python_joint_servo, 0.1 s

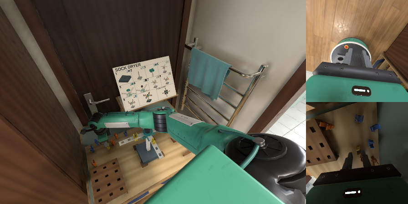R joints 56 15 -76 59 60 -77 -33, 670 -98 898, -1 1 -100, 97 -24 -1, 28. L joints -50 -4 27 99 -157 53 -123, 5 402 704, 0 0 -100, 100 3 0, 30. Torso joints 859. Base. Head -38 42. Camera 120 -50 1657, 59 -46 -66, -61 -79 0
right.servo_j([0.974, 0.257, -1.323, 1.022, 1.045, -1.337, -0.579])
right.gripper.move(0.028)
left.servo_j([-0.878, -0.062, 0.467, 1.720, -2.739, 0.927, -2.148])
left.gripper.move(0.030)
torso.move(0.859)
base.move(0.000, 0.000, 0.000)
head.move(-0.656, 0.725)

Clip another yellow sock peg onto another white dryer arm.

right.servo_j([0.972, 0.257, -1.323, 1.020, 1.040, -1.331, -0.578])
head.move(-0.655, 0.726)
